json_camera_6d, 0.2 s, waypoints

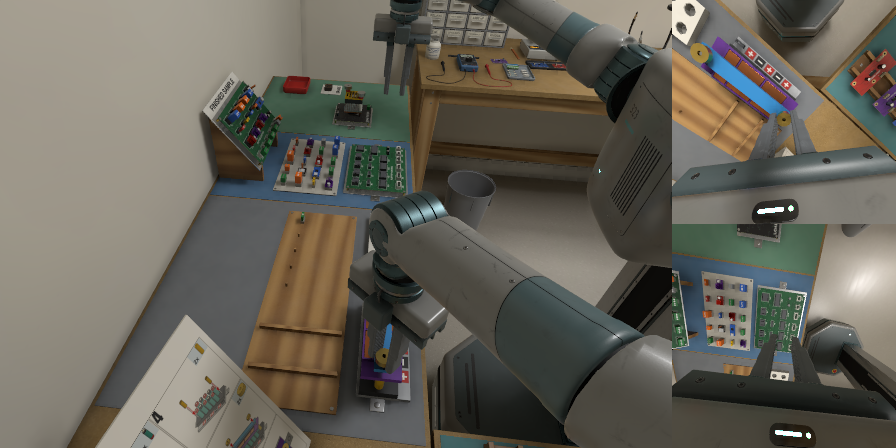R 146 -339 1037, -3 75 66, 99 10 -6, 28. L 73 198 622, -2 75 66, 67 50 -54, 24. Base. Camera 669, 3 -75 -67
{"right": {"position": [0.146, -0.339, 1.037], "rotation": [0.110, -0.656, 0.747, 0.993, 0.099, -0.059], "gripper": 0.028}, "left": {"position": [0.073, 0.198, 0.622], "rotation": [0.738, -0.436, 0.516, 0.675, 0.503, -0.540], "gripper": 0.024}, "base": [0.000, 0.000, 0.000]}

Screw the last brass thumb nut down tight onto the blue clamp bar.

{"right": {"position": [0.146, -0.339, 1.037], "rotation": [0.110, -0.655, 0.747, 0.993, 0.098, -0.060], "gripper": 0.028}, "left": {"position": [0.072, 0.197, 0.622], "rotation": [0.991, -0.068, 0.114, 0.130, 0.660, -0.740], "gripper": 0.014}, "base": [0.000, 0.000, 0.000]}
